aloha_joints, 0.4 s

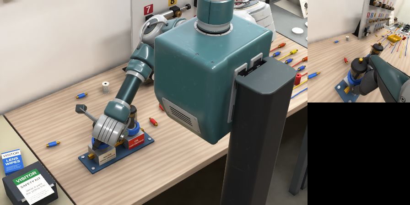R joints 64 2 -122 96 -142 104 13, 417 37 83, 43 12 -89, 28 -96 0, 60, tips 16 8 125, 24 82 126, 6 83 126, -10 43 56, -22 42 51. Torso joints 858. Base. Camera -480 708 1136, 55 -55 -63, -71 -71 1
[1.124, 0.043, -2.122, 1.671, -2.486, 1.813, 0.235, 0.62, 0.016, 0.008, 0.125, 0.024, 0.082, 0.126, 0.006, 0.083, 0.126, -0.010, 0.043, 0.056, -0.022, 0.042, 0.051, 0.858, 0.000, 0.000, 0.000]

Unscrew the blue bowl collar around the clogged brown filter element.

[0.958, -0.099, -1.781, 1.188, -2.193, 2.022, 0.590, 0.75, 0.015, 0.003, 0.124, 0.024, 0.091, 0.125, 0.006, 0.091, 0.125, -0.010, 0.040, 0.061, -0.021, 0.039, 0.058, 0.858, 0.000, 0.000, 0.000]
